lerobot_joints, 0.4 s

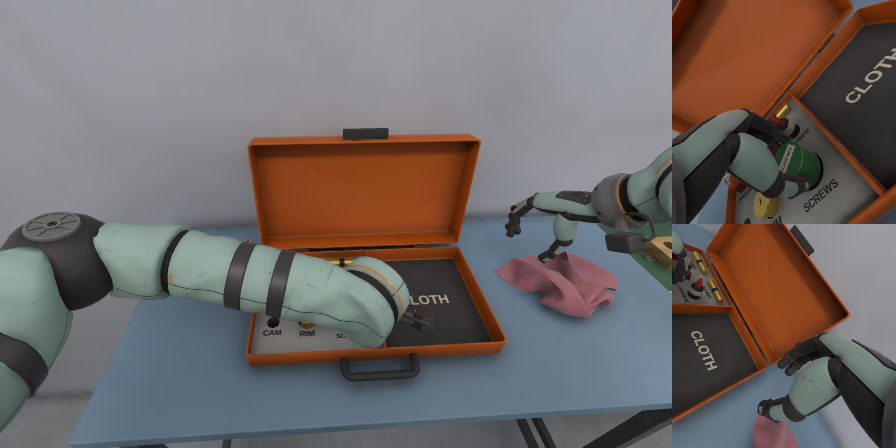R joints 58 100 -44 118 104 -55 34, 492 -325 169, 8 4 -100, 92 37 9, 44, tips 12 11 105, 18 67 105, 3 68 105. L joints 96 24 -84 104 80 -111 139, 476 -59 55, 9 4 -99, -100 0 -9, 38, tips 12 -11 104, 18 -63 106, 3 -62 105. Torso joints 220. Base. Camera 164 -9 493, 77 -6 -64, -7 -100 1
{"right_j1.pos": 58.3, "right_j2.pos": 100.2, "right_j3.pos": -44.1, "right_j4.pos": 118.2, "right_j5.pos": 104.2, "right_j6.pos": -54.8, "right_j7.pos": 34.4, "right_grip.pos": 54, "right_thumb_x.pos": 12.4, "right_thumb_y.pos": 11.2, "right_thumb_z.pos": 104.5, "right_index_x.pos": 17.6, "right_index_y.pos": 67.3, "right_index_z.pos": 105.3, "right_middle_x.pos": 3.1, "right_middle_y.pos": 67.6, "right_middle_z.pos": 104.9, "left_j1.pos": 95.5, "left_j2.pos": 23.7, "left_j3.pos": -83.8, "left_j4.pos": 104.1, "left_j5.pos": 80.4, "left_j6.pos": -110.8, "left_j7.pos": 139.1, "left_grip.pos": 48, "left_thumb_x.pos": 12.2, "left_thumb_y.pos": -11.4, "left_thumb_z.pos": 104.4, "left_index_x.pos": 17.5, "left_index_y.pos": -62.6, "left_index_z.pos": 105.5, "left_middle_x.pos": 3.4, "left_middle_y.pos": -62.3, "left_middle_z.pos": 105.5, "t1.pos": 220.4, "forward.pos": 0.0, "left.pos": 0.0, "turn_left.pos": 0.0}

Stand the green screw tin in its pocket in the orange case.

{"right_j1.pos": 58.3, "right_j2.pos": 100.2, "right_j3.pos": -44.1, "right_j4.pos": 118.3, "right_j5.pos": 104.2, "right_j6.pos": -54.8, "right_j7.pos": 34.4, "right_grip.pos": 54, "right_thumb_x.pos": 12.5, "right_thumb_y.pos": 11.1, "right_thumb_z.pos": 104.5, "right_index_x.pos": 17.6, "right_index_y.pos": 67.7, "right_index_z.pos": 105.3, "right_middle_x.pos": 3.2, "right_middle_y.pos": 67.7, "right_middle_z.pos": 104.9, "left_j1.pos": 95.0, "left_j2.pos": 23.4, "left_j3.pos": -84.2, "left_j4.pos": 104.0, "left_j5.pos": 79.7, "left_j6.pos": -110.7, "left_j7.pos": 139.3, "left_grip.pos": 30, "left_thumb_x.pos": 12.3, "left_thumb_y.pos": -24.6, "left_thumb_z.pos": 102.5, "left_index_x.pos": 17.1, "left_index_y.pos": -55.1, "left_index_z.pos": 104.4, "left_middle_x.pos": 3.3, "left_middle_y.pos": -56.0, "left_middle_z.pos": 104.2, "t1.pos": 220.4, "forward.pos": 0.0, "left.pos": 0.0, "turn_left.pos": 0.0}
